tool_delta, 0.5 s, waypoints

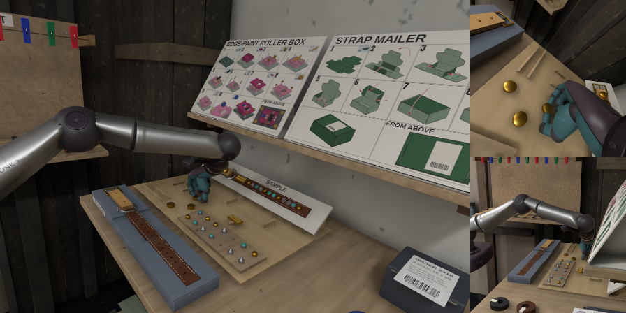R -87 398 780, 0 100 0, -62 0 78, 9, tips 17 30 106, 18 63 107, 7 44 72, -10 40 64, -21 39 57. Base. Camera 402, 2 30 95, 100 -8 0

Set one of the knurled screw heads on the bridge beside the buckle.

R501500474500500483491t501508497i502491497m500500494r500500495l500501495 B500500500
